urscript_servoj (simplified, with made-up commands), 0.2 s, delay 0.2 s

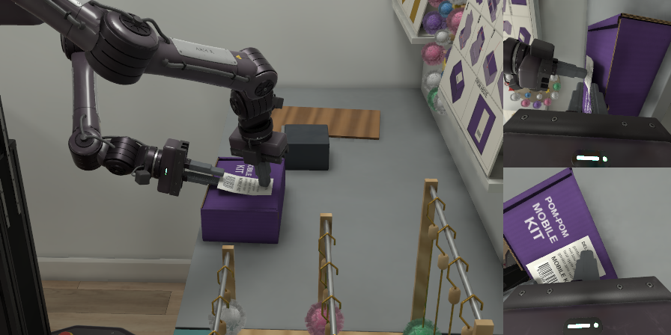R joints 55 11 -86 58 -54 -19 55, 508 21 91, 9 25 -97, 94 -33 0, 0. L joints 0 5 -76 61 72 -3 -57, 409 16 98, 98 1 -21, -21 0 -98, 12. Torso joints 907. Base. Camera 634 -1277 767, -10 89 -44, 99 11 -2
right: servoj([0.9602, 0.1885, -1.4930, 1.0152, -0.9429, -0.3326, 0.9534])
right: rq_move(255)
left: servoj([-0.0085, 0.0902, -1.3215, 1.0628, 1.2486, -0.0516, -0.9865])
left: rq_move(227)
set_torso([0.907])
set_base([0.000, 0.000, 0.0000])

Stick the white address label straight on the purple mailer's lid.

right: servoj([0.9559, 0.1811, -1.4982, 0.9961, -0.9324, -0.3278, 0.9434])
left: servoj([-0.0556, 0.1058, -1.3427, 1.1020, 1.2922, -0.0322, -1.0066])
set_base([0.000, 0.000, 0.0001])
